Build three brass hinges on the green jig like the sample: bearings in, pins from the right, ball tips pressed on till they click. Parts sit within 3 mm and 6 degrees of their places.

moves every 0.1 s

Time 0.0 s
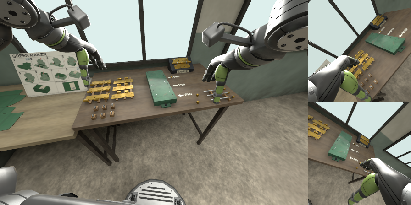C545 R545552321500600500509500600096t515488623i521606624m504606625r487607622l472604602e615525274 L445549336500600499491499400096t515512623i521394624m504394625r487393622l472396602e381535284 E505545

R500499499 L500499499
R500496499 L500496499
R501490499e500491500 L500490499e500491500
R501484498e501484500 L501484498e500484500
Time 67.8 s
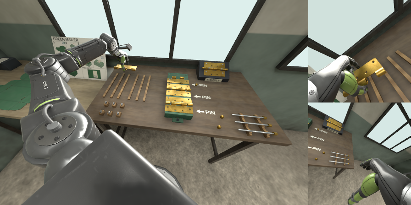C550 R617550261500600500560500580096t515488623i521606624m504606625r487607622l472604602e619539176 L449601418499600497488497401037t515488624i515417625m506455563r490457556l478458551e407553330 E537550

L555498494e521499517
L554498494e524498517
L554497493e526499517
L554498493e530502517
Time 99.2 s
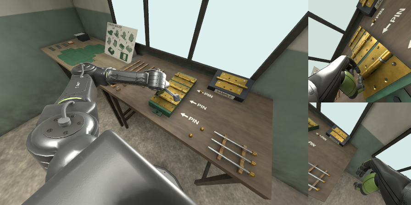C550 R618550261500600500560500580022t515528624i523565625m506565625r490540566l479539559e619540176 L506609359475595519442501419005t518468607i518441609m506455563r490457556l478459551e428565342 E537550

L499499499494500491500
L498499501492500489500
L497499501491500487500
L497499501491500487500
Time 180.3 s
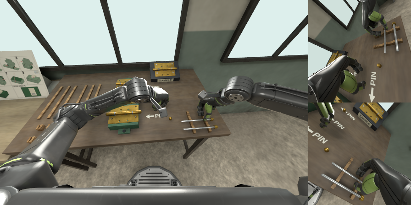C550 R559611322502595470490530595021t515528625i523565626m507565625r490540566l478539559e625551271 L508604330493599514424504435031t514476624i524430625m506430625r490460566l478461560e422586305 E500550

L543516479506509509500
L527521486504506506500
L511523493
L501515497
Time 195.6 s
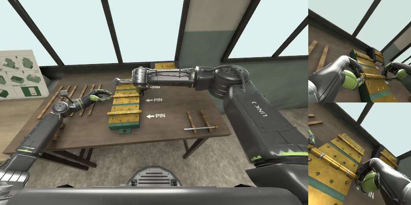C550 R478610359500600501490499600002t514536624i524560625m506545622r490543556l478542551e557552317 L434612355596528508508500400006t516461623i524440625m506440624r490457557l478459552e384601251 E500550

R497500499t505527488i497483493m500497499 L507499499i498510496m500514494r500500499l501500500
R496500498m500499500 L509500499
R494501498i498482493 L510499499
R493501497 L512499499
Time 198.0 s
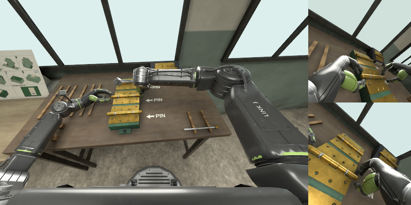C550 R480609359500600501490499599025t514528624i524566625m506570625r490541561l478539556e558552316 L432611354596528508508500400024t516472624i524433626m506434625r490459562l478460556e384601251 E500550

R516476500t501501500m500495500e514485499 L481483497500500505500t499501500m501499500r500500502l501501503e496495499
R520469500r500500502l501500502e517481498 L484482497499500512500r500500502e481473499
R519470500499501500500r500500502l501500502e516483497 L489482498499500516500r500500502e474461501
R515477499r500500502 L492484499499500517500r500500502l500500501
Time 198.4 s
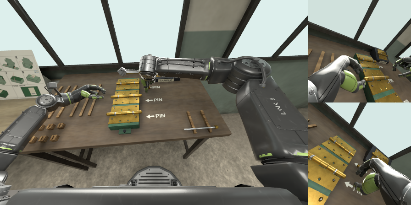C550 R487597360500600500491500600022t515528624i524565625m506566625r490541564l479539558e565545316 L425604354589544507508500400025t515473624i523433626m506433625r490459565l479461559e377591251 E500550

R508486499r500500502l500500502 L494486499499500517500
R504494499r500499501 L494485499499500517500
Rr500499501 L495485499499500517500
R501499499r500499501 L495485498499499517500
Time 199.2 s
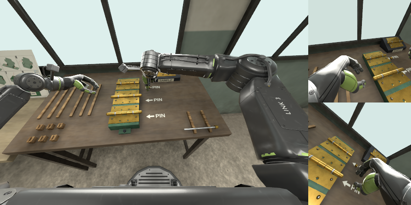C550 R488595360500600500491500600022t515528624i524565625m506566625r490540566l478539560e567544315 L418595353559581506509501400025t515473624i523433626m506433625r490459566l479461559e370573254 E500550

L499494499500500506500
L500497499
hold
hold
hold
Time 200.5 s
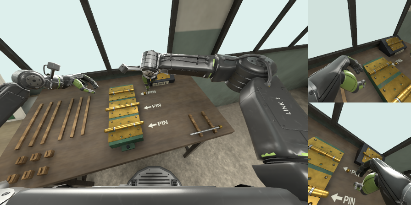C550 R489596359501600499491501600022t515528624i524565625m506566625r490540566l478539560e570543313 L419596353557582505509500400025t515473624i523433626m506433625r490459566l479461559e373572253 E500550

hold
hold
hold
hold
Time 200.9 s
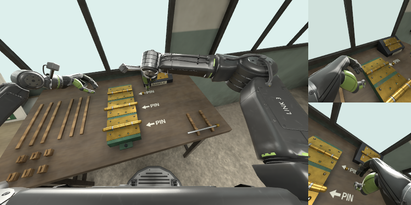C550 R488595360500600500491500600022t515528624i524565625m506566625r490540566l478539560e566544316 L417594353556583506509501400025t515473624i523433626m506433625r490459566l479461559e369572256 E500550

hold
hold
L503497497500500501500
hold
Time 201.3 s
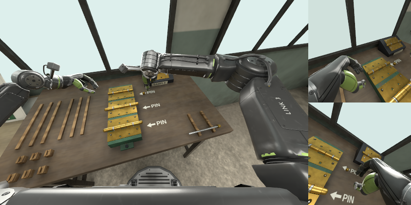C550 R488595360500600500491500600022t515528624i524565625m506566625r490540566l478539560e567544315 L418595353556582505509501400025t515473624i523433626m506433625r490459566l479461559e370572255 E500550

L501499499500500500500
E508500
E521500
E531500
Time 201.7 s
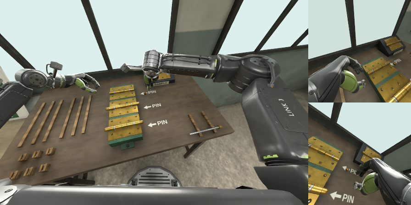C550 R492595360500600500494500600022t515528624i524565625m506566625r490540566l478539560e569544313 L421595356557582504506500400025t515473624i523433626m506433625r490459566l479461559e371572259 E502550

E526500
hold
hold
hold
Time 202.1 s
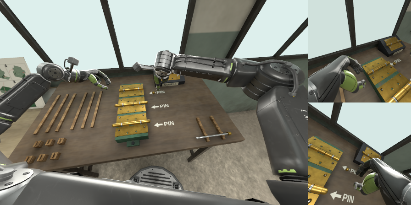C550 R503595360500600500503500600022t515528624i524565625m506566625r490540566l478539560e576544306 L433595362557582499497500400025t515473624i523433626m506433625r490459566l479461559e374572270 E507550

hold
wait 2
R512500490498499500500 L513500501501502504500t500503500i500497500m500497500
R523502480496498500500 L526502503502503509500
R535503472494498500500 L540503505503505514500
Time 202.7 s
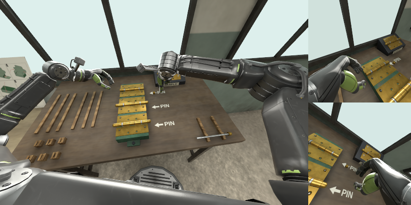C550 R509596356500600497501503600022t515528624i524565625m506566625r490540566l478539560e582544305 L438596363551586498494501400029t515475624i523431626m506431625r490459566l479461559e377574274 E507550

R541504466493497500500 L546504506503506516500
R543504464492497500500e541498478 L549504507504506517500
R542504463492497499500 L548505507504506518500
R542504463492497499500 L548505506504507518500
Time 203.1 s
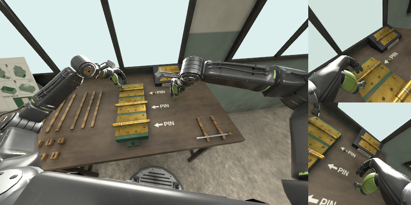C550 R526598341501599487497513599022t515528624i524565625m506566625r490540566l478539560e599544295 L456599366528596499484504401031t515476624i523430626m506430625r490459566l479461559e389580291 E507550

R542504464492497500500 L548506507504507517500
R543504464492497500500 L549506507504506517500
R543504464492497499500 L549506506504506517500
R542505463492497499500 L549506506504507517500
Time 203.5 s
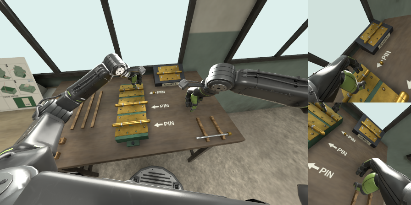C550 R544600326503597476493524597022t515528624i524565625m506566625r490540566l478539560e615546280 L476602370503600503474504404031t515476624i523430626m506430625r490459566l479461559e407581306 E507550

R541505464492497500500e529501457 L548507506504507517500
R541504464492497500500 L546513506504506516500
R541505464492497499500 L540519505503505515500
R539510466492497499500 L525523502502503509500
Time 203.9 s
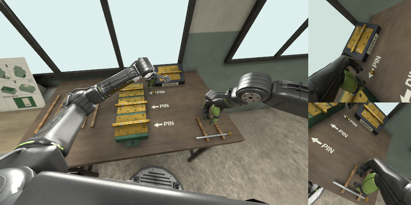C550 R562602310504594465489535593022t515528624i524565625m506566625r490540566l478539560e627548260 L494608373479597508464500407031t515476624i523430626m506430625r490459566l479461559e428579316 E507550

R535515470493497499500 L510522501501502504500
R521520480495498500500 L500515500
R508522491
R501515498
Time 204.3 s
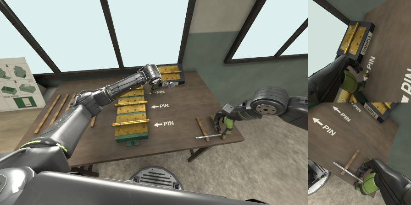C550 R573611302505591458486542590022t515528624i524565625m506566625r490540566l478539560e631551248 L497614374475596510463500407031t515476624i523430626m506430625r490459566l479461559e431581316 E507550

R500505500500500499500
R499499500
hold
hold
hold
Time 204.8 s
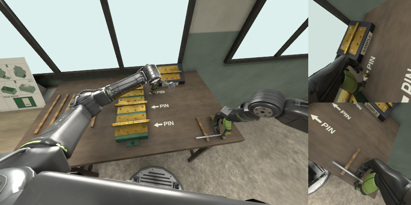C550 R573612301506591458487542590022t515528624i524565625m506566625r490540566l479539560e631552248 L497614374475596510463500407031t515476624i523430626m506430625r490459566l479461559e431582315 E507550

R498499500 L498499499
R497498500 L497499499
hold
hold
hold
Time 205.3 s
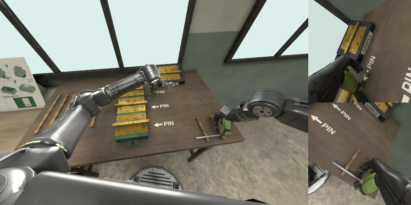C550 R573612302506591458487542590022t515528624i524565625m506566625r490540566l478539560e631551248 L496614374475596509463500407031t515476624i523430626m506430625r490459566l479461559e430582315 E507550

R499506499 L500506500e500500500
R499512499t500503500i500497500m500497500 L501512501501500499500t500497500i500503500m500503500
R499514500t500504499i500498499m500498499r500500499l500500499 L501514501t500495500m500502500r500500499
R499512500t500502500i500498500m500497500r499500500l501500500 L500512500t500498500m500503500r500501500
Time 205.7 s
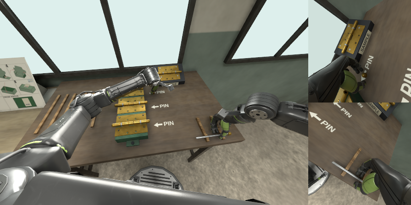C550 R572616302506591458487542590018t515530624i524563625m506564625r490540566l478539560e631553249 L497618374476597510463501407026t515474624i523432626m506432625r490459566l479461559e430583315 E507550

R500507499t500503500i500498500m500499500r500500499l500500499 L499506499t500496499i500503499
Rt500500501i500499501m500499501r500500501l501500500 Lt500501500i500501500
Rt500503500i500499500m500499500r500501500 L499499499i500499500
Rt500504500i500495500m500495500r500500501 Lt500498500i500504500m500504500
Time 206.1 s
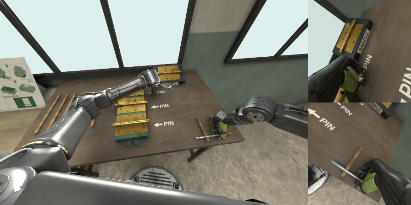C550 R573618302506591458487542590015t515532625i524562626m506563625r490540566l479539559e631553249 L497620374476597510463501407024t515472624i524434625m506433625r490460566l479461559e430584314 E507550

Rt500505500i500494500m500495500 Li500505500
Rt500504500m500495500 Lt500496500m500505500
Rt500504500i500494500m500495500 Lt499497500i500505500m500505500
Rt499500500i500499500m500495500 Lt499497500i500505500m500505500
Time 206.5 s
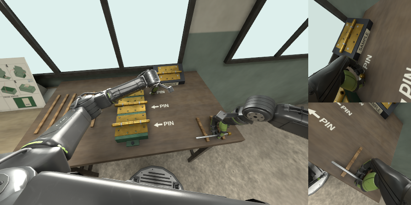C550 R573618302506591458487542590005t515536625i524557626m506557626r490540566l479539559e631553249 L497620374476597510463501407015t515469624i524439625m506439625r490460566l479461559e430584314 E507550

Rt500503499i499498499m500499499 Lt500497500i500505500m500505500
Rt500507497i499496498m500498498r500500498l500500499 Lt500497500i500506500m500505500
Rt501512496i499494498m500496497r500500497l500500497 Lt500499500i500501500m500501500
Rt501512496i499494498 Lt501494499i499502499m500501499r500499499l500499499
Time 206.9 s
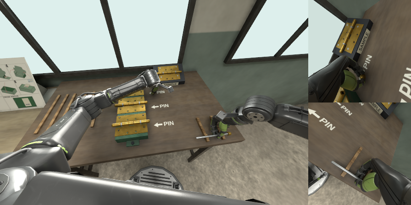C550 R573618302506591458487542590004t515537624i524556626m507557625r490540565l479539558e631553249 L497620374476597510463501407010t515469625i524444626m507443626r490460566l479461559e430584314 E507550

Ri499493498m499495498r500500497l501500497 Lt501489497i499503498m499503498r500500497l501499498
Rr500500497 Lt501488496i499505497m499504497l501499497
Rr500500497l500500498 Lt501488497i499507498m500506498r500500497
Rr500500497l500500498 Lt501489497m500506498r500500497l501500498
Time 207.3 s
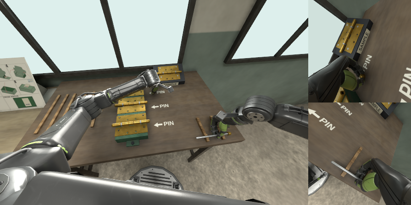C550 R573618302506591458487542590003t515538624i524556626m506556625r490540561l479539555e631553249 L497620374476597510463501407008t515466624i524443625m506443625r490460563l479460557e430584314 E507550

Lr500500497l500500498
Rr500501497l500501498 Lr500500497l500500498
R498496500 L499497499
R498484500 L499486499r500499497l500499498
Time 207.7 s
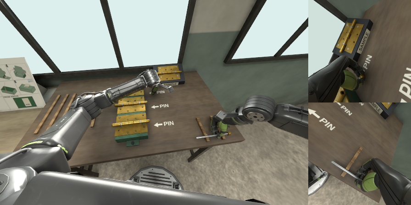C550 R572618302506591458487542590003t515538624i524555626m506556625r490540558l479540553e631553249 L497620374476597510463501407008t515466624i524444626m506443625r490460560l479460554e430584314 E507550

R496472504501500500500r500501499l500501498 L499471499
R486472517503500500500e495490519 L497456498500499499500e501490504
R476480532505500501500e489491536 L493450498499499496500r500499498l500499498e495478507
R469489542507500501500r499501499e484494544 L482463498498498491500
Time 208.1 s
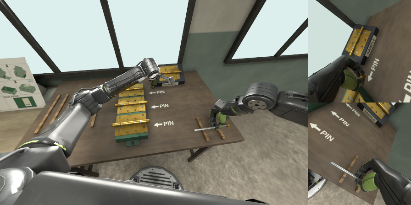C550 R567608309505592462486538591003t515538624i524555626m506556625r491541557l478541551e628550257 L496604374479597510463501407007t515466624i524444626m506443625r490459557l478459552e429578317 E507550

R467495545507500501500 L471478499498496485500
R467498544507500501500 L467491497498495482500r499498499
R467498544508500501500 L467495496498495481500
R468497544509500501500 L468497496498496482500
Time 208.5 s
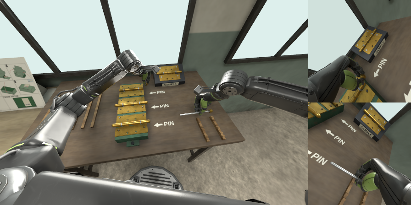C550 R553607329504596472486529595003t515538624i524555626m506556625r490542556l478541551e619550275 L485598373502600506471507405007t515466624i524444626m506443625r490457556l478458551e414580310 E507550

R469497544508500501500 L468497496498496482500
R469498544508500501500e471501533 L468498496497495482500
R469498544508500501500e469501531 L468498497497495482500
R469498545508501501500e466502530 L468498497498495481500
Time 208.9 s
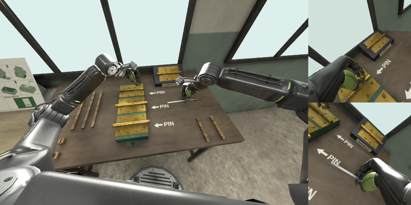C550 R539607349502598482485518597003t515538624i524555626m506556625r490542556l478541551e607551290 L472598371529596504480510403007t515466624i524444626m506443625r490457556l478458551e400584299 E507550

R469499545508501501500e466504527 L469499496498495481500
R469498545509500501500e464503525 L469498496498496482500
R469498543509500501500 L470498496498496482500
R466499540508500501500 L470499496498495482500
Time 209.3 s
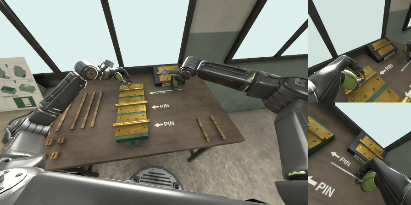C550 R525607369501600493486507599003t515538624i524555626m506556625r490542556l478541551e591551300 L460597370554584504489511401007t515466624i524444626m506443625r490457556l478458551e388586286 E507550

R464500534507500501500 L470499496498495482500e480497472
R467502519t502511497i498493497r500501499 L470499496498496482500
R474502506 L470499495498496482500
R486501499 L471499495498495482500
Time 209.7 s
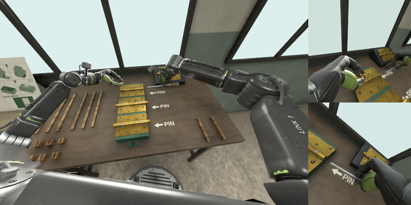C550 R511608378500600499485501599003t515537624i524555625m506556625r490543556l478541551e577554306 L448597369574567506499510400007t515466624i524444626m506443625r490457556l478458551e381585274 E507550

L472499495498495482500
R502499499501500500500 L471499496498496482500
L471500496498496482500
L472503496497496481500
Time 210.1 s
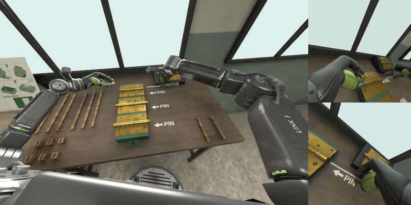C550 R510608378500600500486500599003t515537625i524555625m506556625r490543556l478541551e576554307 L435596368589545510508506401007t515466624i524444626m506443625r490457556l478458551e379589265 E507550

L476508496497496482500
L491524497499497488500
L507539500500498494500
L517535502
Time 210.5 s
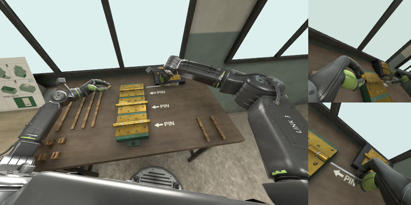C550 R510608378500600500486500599003t515537625i524555625m506556625r490543556l478541551e576554307 L430605367595527514514501401007t515466624i524444626m506443625r490457556l478458551e385600261 E507550

R501499499 L519521502
L512508500500500500500
L505502499
R500498498
